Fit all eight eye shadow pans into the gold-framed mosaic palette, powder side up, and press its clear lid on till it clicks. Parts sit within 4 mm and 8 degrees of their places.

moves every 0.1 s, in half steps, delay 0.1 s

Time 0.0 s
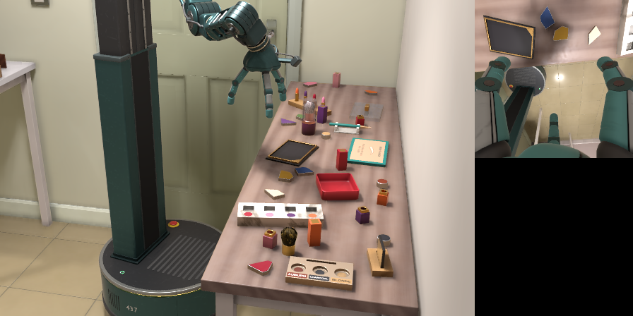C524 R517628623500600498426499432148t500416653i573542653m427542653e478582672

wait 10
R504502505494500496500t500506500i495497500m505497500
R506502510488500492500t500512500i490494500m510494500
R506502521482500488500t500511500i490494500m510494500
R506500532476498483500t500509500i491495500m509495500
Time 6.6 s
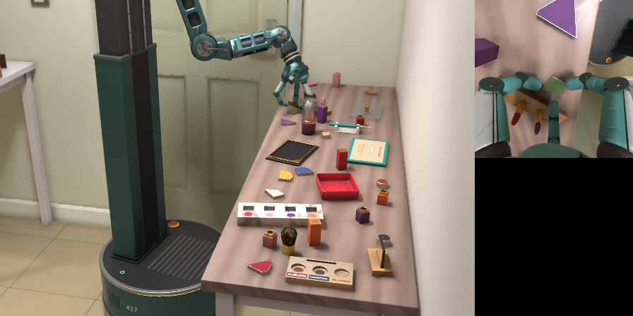C524 R550670739500600499425500567043t500470636i525515637m474515637e472618741

R499504509502496499500
hold
R500500500
hold
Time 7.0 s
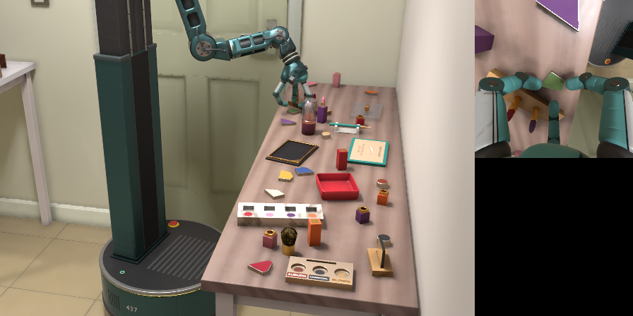C524 R550671741500600500423500564043t500470636i525515637m474515637e471618742

R500502500
R498514501
R497526499
R499526498
R500518500
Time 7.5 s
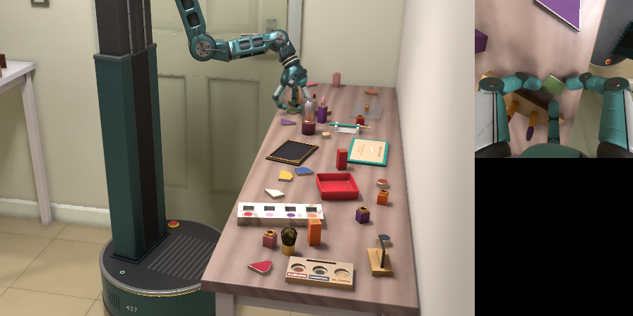C524 R549675741500600500423500564043t500470636i525515637m474515637e471618742

R500510500
R500506500
hold
hold
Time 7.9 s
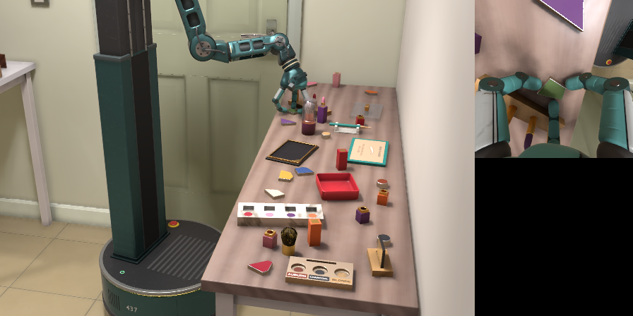C524 R550677741500600500423500564043t500470636i525515637m474515637e471618742

R500500500
hold
Rt500504500i498499500m503499500
Rt500506500i496497500m504497500
hold
Rt500504500i496497500m504497500
Rt500503500i496497500m504497500
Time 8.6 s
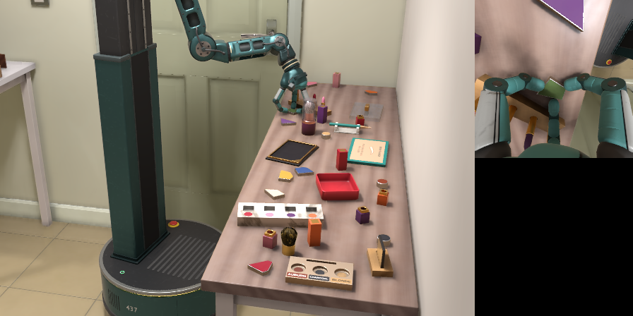C524 R550677741500600500423500564035t500475636i522513637m478513637e471618742

Ri496497500m504497500
Rt500499500i498499499m502499499
Rt500501498i496497497m504497497
R500500500i495497496m505497496
R499488498499502498500
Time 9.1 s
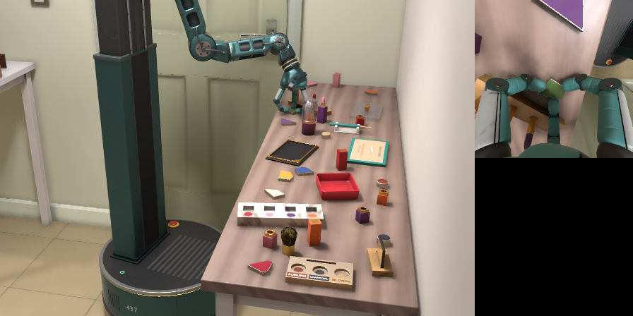C524 R550677741500600500423500564031t500477636i521512637m479512637e471618742

R499474496500508494500
R498468494502520484500
R496468491504534473500
R494468485506544465500
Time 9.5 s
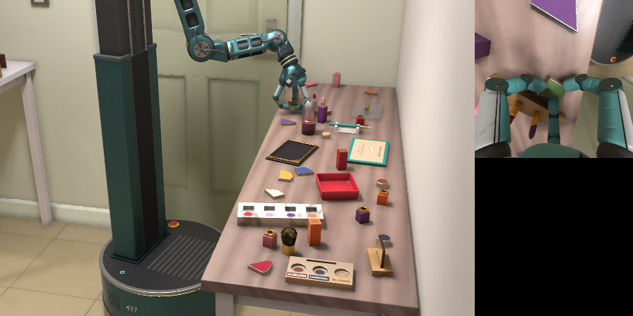C524 R550672741506600500428504570031t500477636i521512637m479512637e468619741

R492466480509552462500
R492464473514558460500
R491466467517560457500
R490468459522564457500
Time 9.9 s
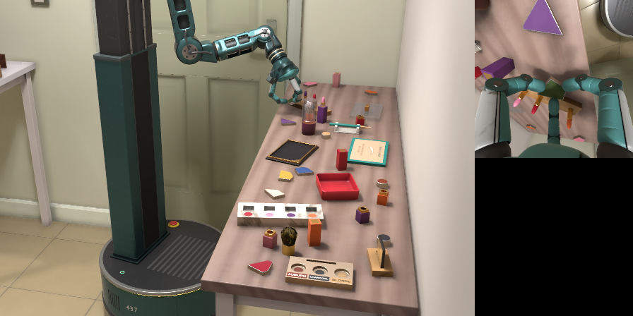C524 R549665736533594500462514592031t500477636i521512637m479512637e458620740

R490468452526568457500
R489472451531568460500
R488476449534566461500
R491478443536566465500
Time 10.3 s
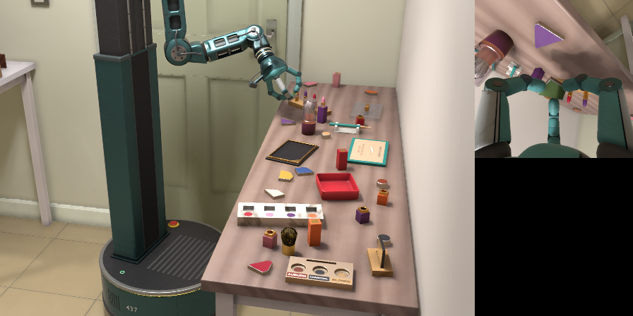C524 R547658726560580493513499599031t500477636i521512637m479512637e450621738

R490480442537564468500
R490484442540560469500
R490486442540558471500
R490488442542558475500
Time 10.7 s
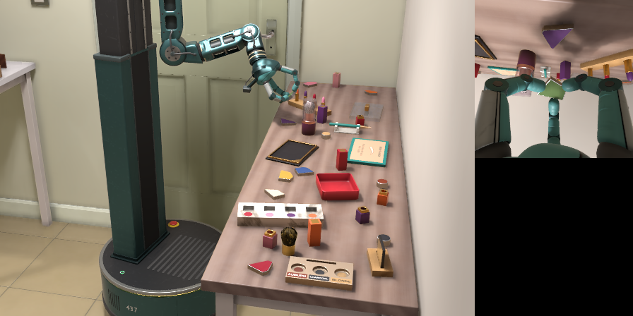C524 R545653714573566482551465578031t500477636i521512637m479512637e447621738

R490490442542558477500
R492492441543556479500
R491494439544556481500
R491496439547554482500
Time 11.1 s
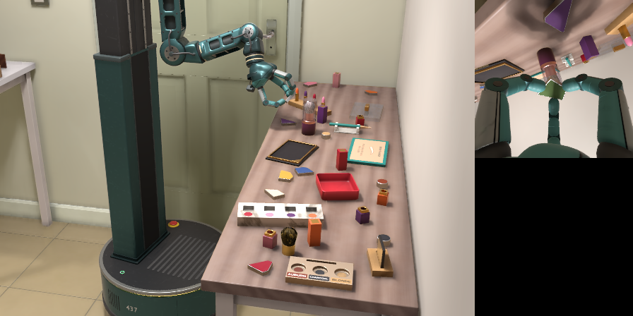C524 R543651701574560470567435535031t500477636i521512637m479512637e450621738

R491498439547554482500
R491500439547556482500
R491504439547556484500
R491506439549556487500
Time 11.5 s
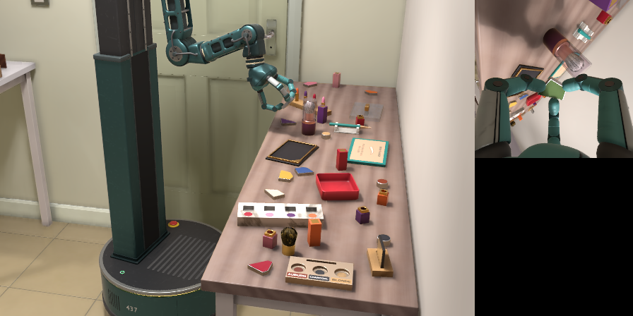C524 R541650687568562461561422482031t500477636i521512637m479512637e456620735

R491508439550558491500
R494510440551560493500
R494514440552562495500
R492518441553564499500
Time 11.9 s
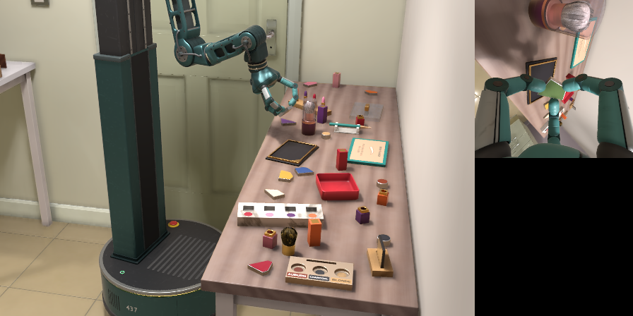C524 R538652674556572459535435433031t500477636i521512637m479512637e464619726

R492520441553566503500
R494524446550566508500
R496530450549566511500
R497534458544564515500
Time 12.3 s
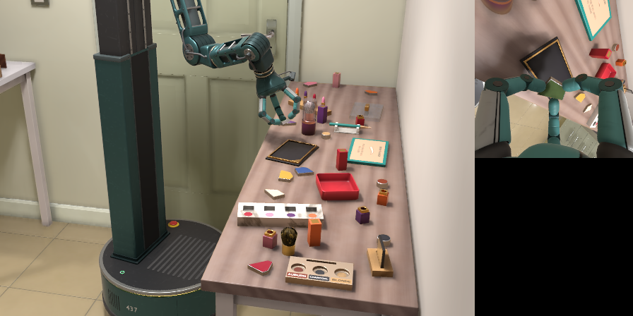C524 R536657662536587468495467406031t500477636i521512637m479512637e472614712

R498534467541560518500
R498534477535554518500
R498532484531548518500
R500528489524538518500
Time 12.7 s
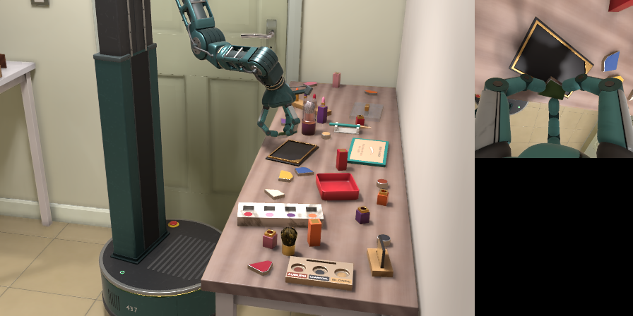C524 R535665654514598486455493411031t500477636i521512637m479512637e479605699

R502522493518530514500
R501518497511520511500
R497516499507510506500
hold
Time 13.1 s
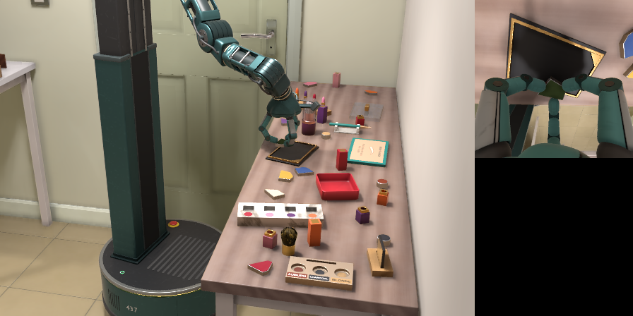C524 R535670653501600499435500424031t500477636i521512637m479512637e484598692

hold
hold
R503504501500502500500
R503506501
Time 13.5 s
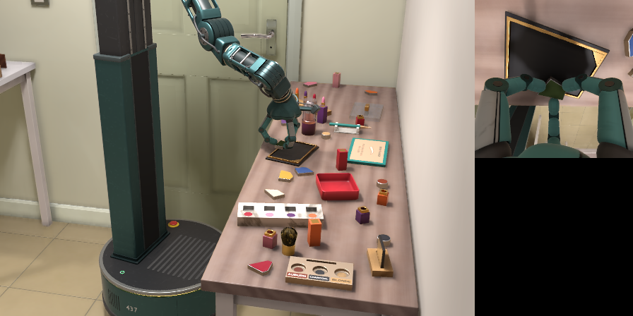C524 R535671653500600500434500424031t500477636i521512637m479512637e485597691

R503508501
R501508502
R500508500
R500508500
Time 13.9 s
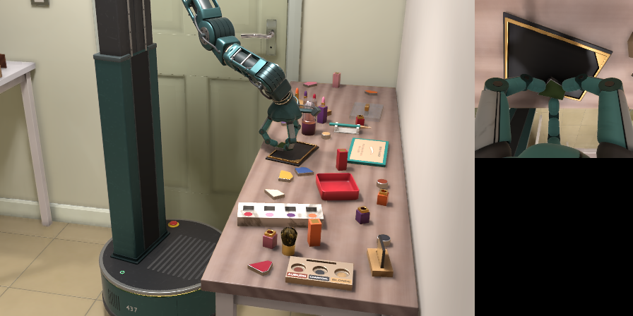C524 R535673653500600500434500425031t500477636i521512637m479512637e485597690

R500506500
R500506500
R500506500
hold
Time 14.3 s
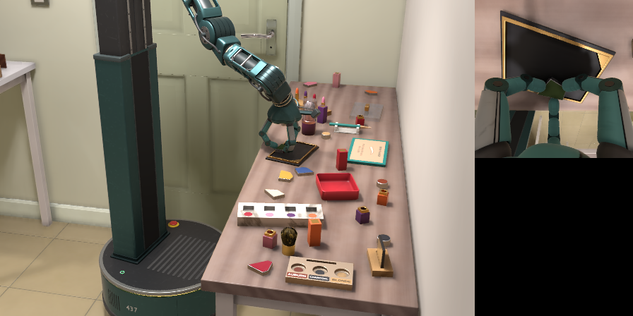C524 R535675653500600500434500425031t500477636i521512637m479512637e486596690

hold
R500500500
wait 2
Ri496498498m504498498
Rt500501500i499499499m501499499
Rt500499500i501500500m499500500
Rt500498500i501501500m499501500
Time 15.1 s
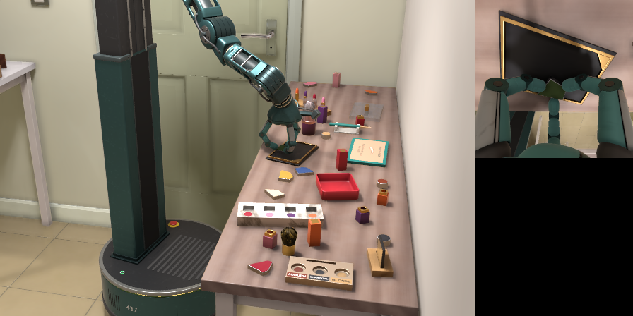C524 R535675653500600500434500425031t500477636i521512637m479512637e486595690

Rt500497500i502501500m498501500
Rt500497500i503502500m497502500
Rm498501500
hold
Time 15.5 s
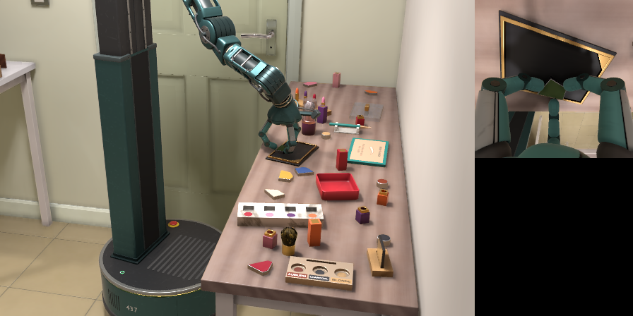C524 R535675653500600500434500425037t500473636i523513637m477513637e486595690

Rt500499501
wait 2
R501488502497502499500
R500474504496500495500
R499470509489500489500
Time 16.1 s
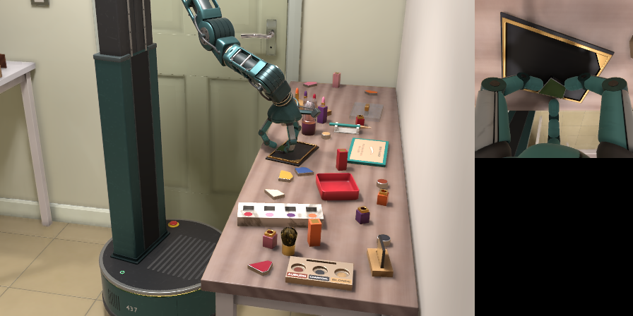C524 R535673653501600499433500426039t500472637i524514637m476514637e485597691

R498472512482500481500
R499474520477500475500
R499470526473498470500
R501468534472498468500
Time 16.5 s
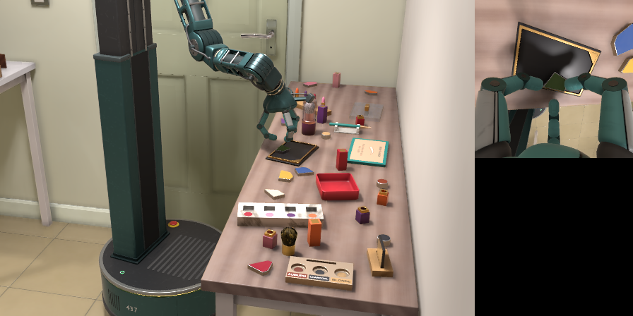C524 R535667656516598485433499425039t500472637i524514637m476514637e476608702

R502470542472498468500
R503472552476498466500
R504472565480496465500
R505472584484496465500
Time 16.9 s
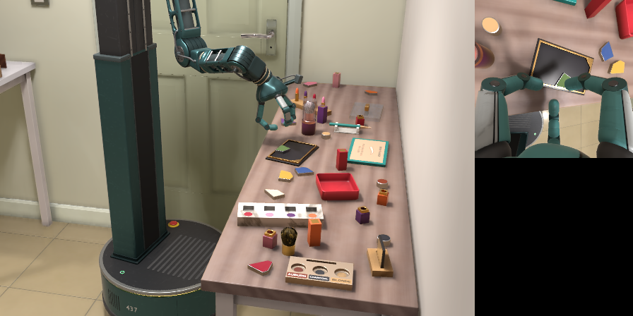C524 R536660666539586468435501424039t500472637i524514637m476514637e463618720

R509476600493494471500
R510484608503492481500
R512496607514492492500
R512506601523492508500
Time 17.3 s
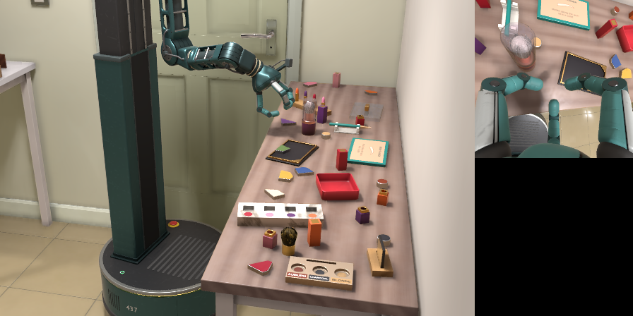C524 R539655687555577468439511421039t500472637i524514637m476514637e451621736

R512516590526492522500
R511520573525494531500
R512524558522496534500
R509528544519498538500
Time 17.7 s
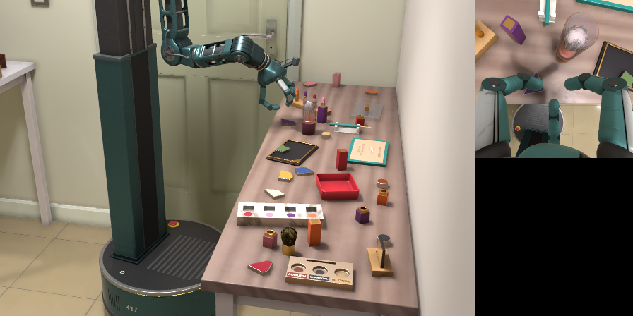C524 R541659706542590485440514421039t500472637i524514637m476514637e451621737

R507530534515498539500
R507530523513498538500
R506528515511498534500
R503524507508500527500
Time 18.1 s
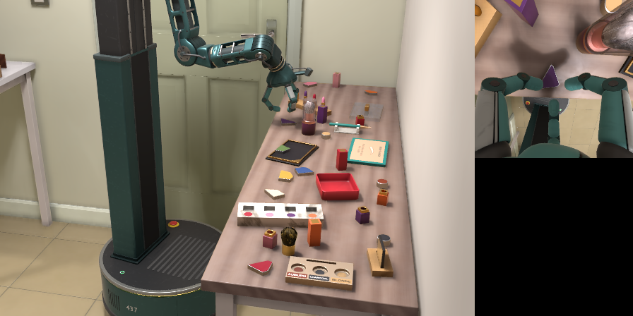C524 R542666713515599496439506421039t500472637i524514637m476514637e462620731

R501520504506500521500
R501516504503500514500
R501512502503500507500
R500508500501500504500
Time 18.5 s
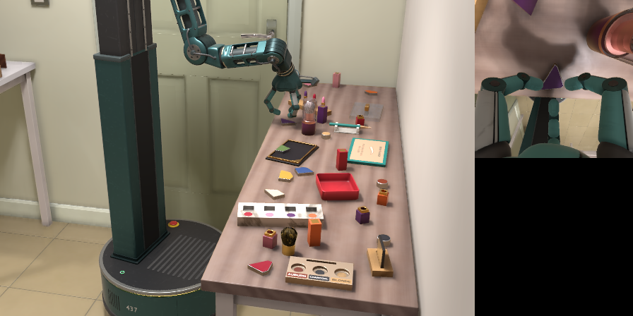C524 R542670714501600499438500421039t500472637i524514637m476514637e470618728

hold
hold
hold
R500514500
R500528500
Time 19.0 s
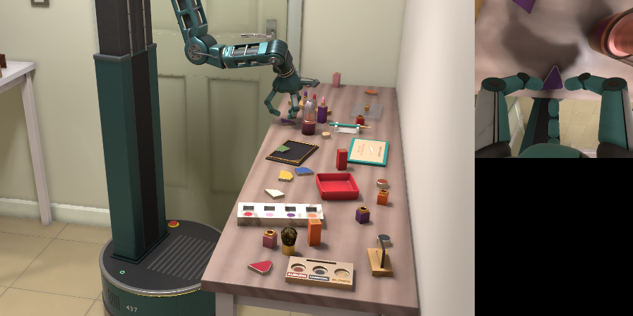C524 R542671714500600500438500421039t500472637i524514637m476514637e471617728

R500526500
R499518498
R500510500
R500506500
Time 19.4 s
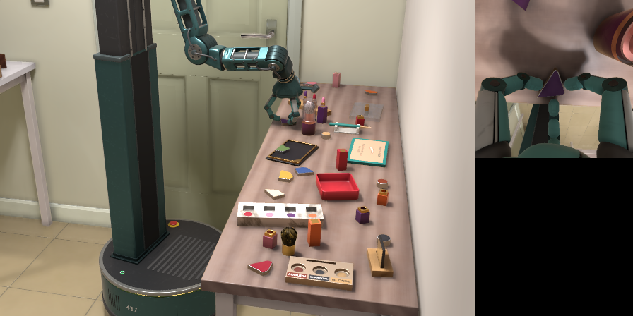C524 R542676714500600500438500421039t500472637i524514637m476514637e471617728

hold
hold
hold
Rt500506500i495497500m505497500
hold
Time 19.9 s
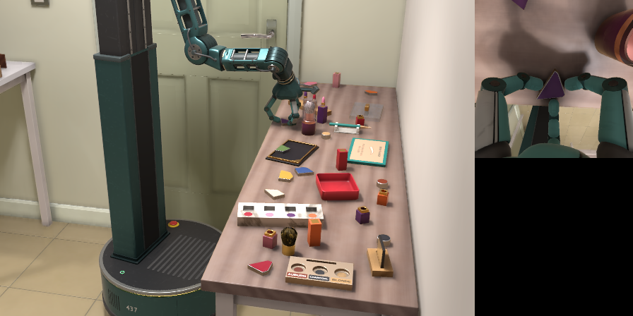C524 R542677714500600500438500421039t500472637i524514637m476514637e471617728

hold
Rt500503500i495497500m505497500
Rt500498500i495497500m501499500
Rt500499499i498499499m502499499
Rt500502498i496498496m505497496
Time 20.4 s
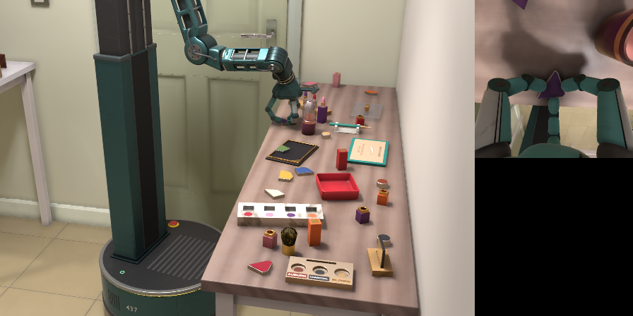C524 R542676714500600500438500421028t500477637i519511638m481511638e471617728

Rt500502499m504498497
R500492500499500498500t500502499i497498498
R500478500499502496500
R499468498497506488500
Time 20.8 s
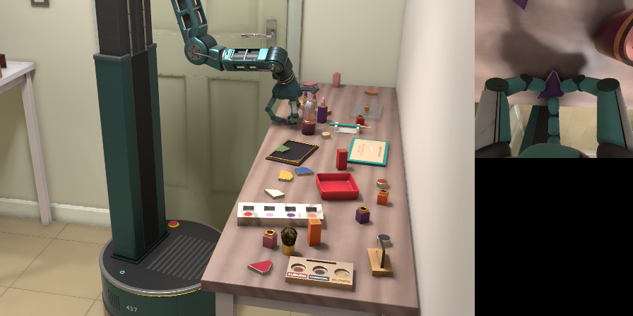C524 R542676714500600500438500421028t500476637i518510636m481511637e471617728

R499462496496510478500i498499498
R496456495494516468500
R497450493494520462500
R497442486493522460500t500503498i497498499
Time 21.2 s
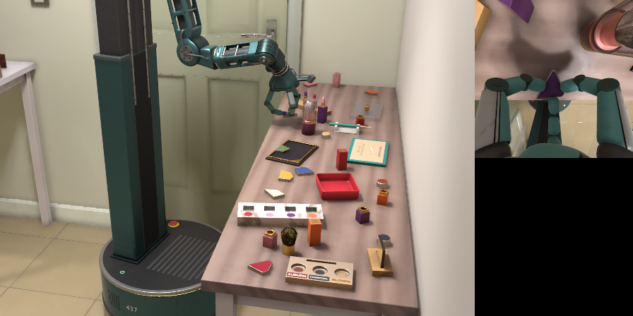C524 R542668713515599496433507426028t500476637i518510636m481511637e462620731

R498436479495524459500
R500432468497528458500m505497497
R503426454496532457500t500504498i497498498
R506426438497536460500
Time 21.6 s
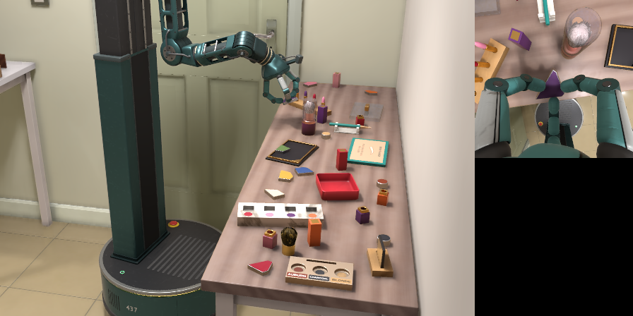C524 R542654708543589487426527439028t500476637i518510637m481511637e449621738

R508432422500538468500
R513446407502538478500
R516462397505540485500
R516484393510540492500
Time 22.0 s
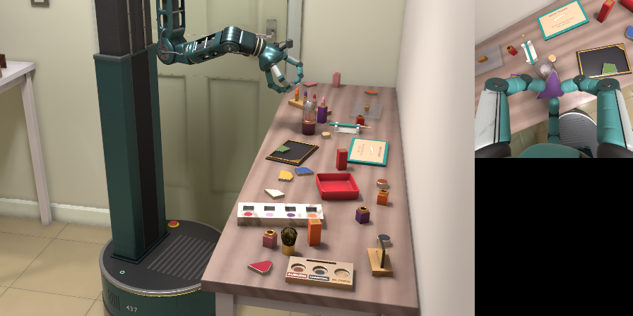C524 R544639692558577473420545460028t500476637i518510637m481511637e447621740

R515506391514538497500
R515530395519538503500
R514552404526538511500
R514566419531538518500
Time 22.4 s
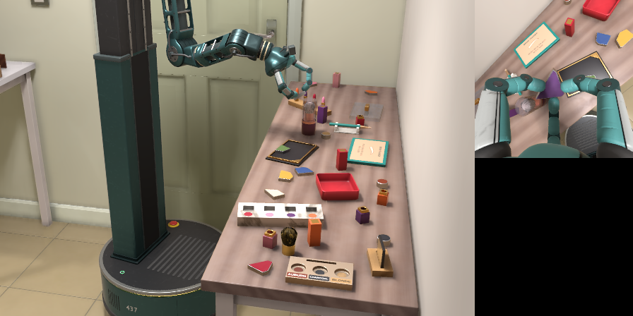C524 R547640668550579465414550490028t500476637i518510637m481511637e457620731

R512572437533534524500
R509572458534530527500
R506568472532528528500
R506560483530524527500
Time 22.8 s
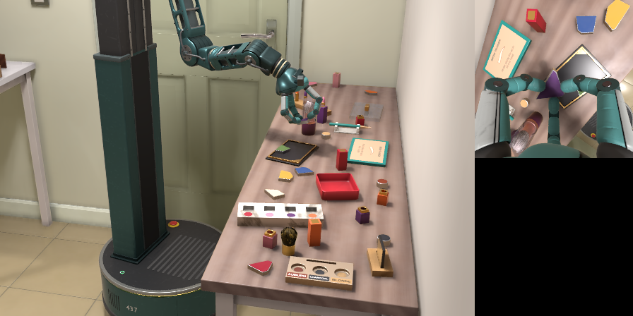C524 R549655654529593476409534523028t500476637i518510637m481511637e470616718

R505552490527520526500
R503542492522516524500
R502532495518512519500
R501524497512510515500
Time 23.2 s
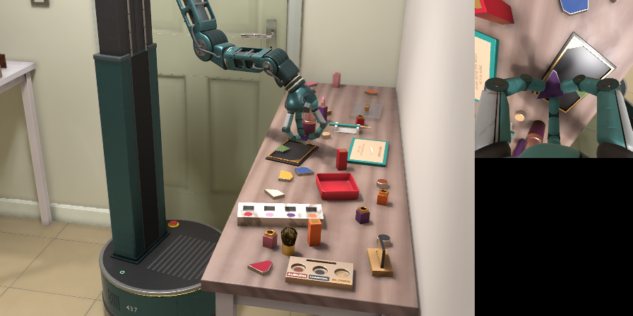C524 R550667651508599493410510542028t500476637i518510637m481511637e481609708

R500518500507506508500
R500512500503502503500
R498504501501500502500
hold
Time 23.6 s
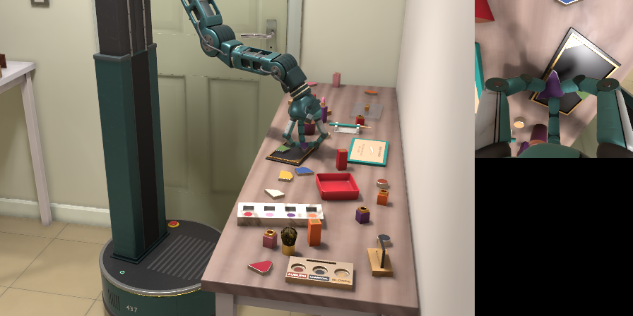C524 R550671651500600500412500547028t500476637i518510637m481511637e486605704

hold
hold
R501502502500502500500t500504497i498498499
R499506503500506500500
R499508503
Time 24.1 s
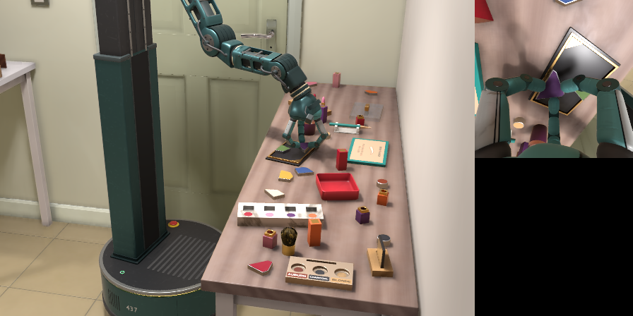C524 R549672651500600500412500547028t500476637i518510637m481511637e486605704

R498508501
R500508500
R500508500
R500508500
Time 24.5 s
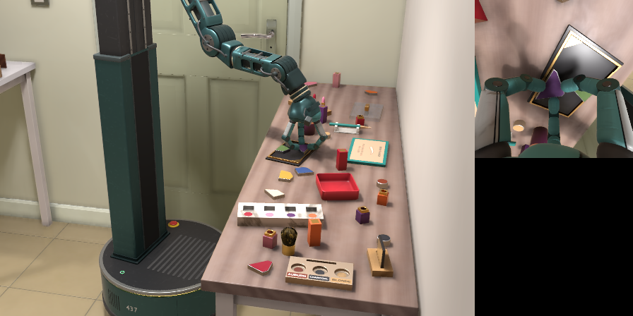C524 R549674652500600500413500549028t500476636i518511637m482511637e486605704

R500506500
R500504500
R500504500i497497498m504498498
R500502500
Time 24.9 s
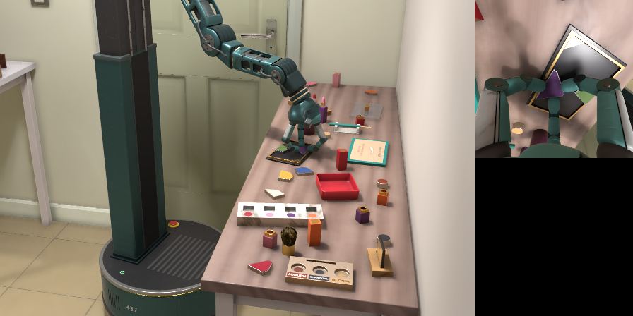C524 R549675652500600500413500549028t500476636i519511637m482511637e486605704

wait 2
Rt500502499i498498499m502499499
Rt500499500i499500500m501500500
Ri501501500m499501500
Rt500498500i502501500m498501500
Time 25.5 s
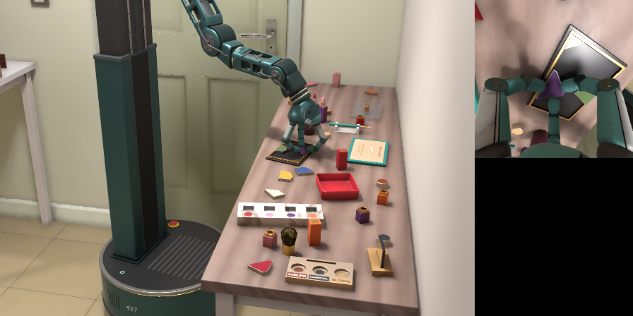C524 R549675652500600500413500549028t500476636i519511637m482511637e486605704

Rt500497500i504503500m496502500
Rt500499501
Ri502501499
hold
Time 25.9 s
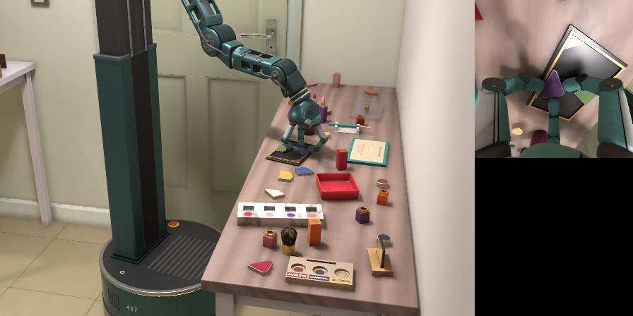C524 R549675652500600500413500549034t500474636i522513637m479512637e486605704

hold
hold
R500486500499500498500t500495499i504502500m496503499
R498474501496498495500t500491503i509505505m491505505
R497470503489494487500t500488509i512507512m487507512
